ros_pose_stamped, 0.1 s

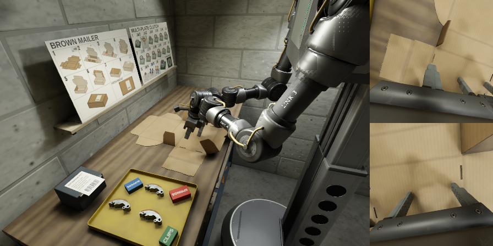R 468 -122 21, 26 1 -96, 4 -100 0, 97. L 493 49 84, 31 1 -95, 4 -100 0, 0. Base. Camera 245 743 604, 30 -80 -52, -94 -33 -3
right_pose: {position: {x: 0.4684, y: -0.1217, z: 0.0206}, orientation: {x: -0.991, y: -0.020, z: -0.134, w: 0.002}}
right_gripper: {position: 0.0966}
left_pose: {position: {x: 0.4926, y: 0.0492, z: 0.0836}, orientation: {x: -0.988, y: -0.018, z: -0.155, w: 0.003}}
left_gripper: {position: 0.0000}
base: {forward: 0.0000, left: 0.0000, turn_left: 0.000}

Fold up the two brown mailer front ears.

right_pose: {position: {x: 0.4654, y: -0.1418, z: 0.0802}, orientation: {x: -0.986, y: -0.019, z: -0.167, w: 0.005}}
right_gripper: {position: 0.0565}
left_pose: {position: {x: 0.4934, y: 0.0487, z: 0.0834}, orientation: {x: -0.988, y: -0.018, z: -0.154, w: 0.003}}
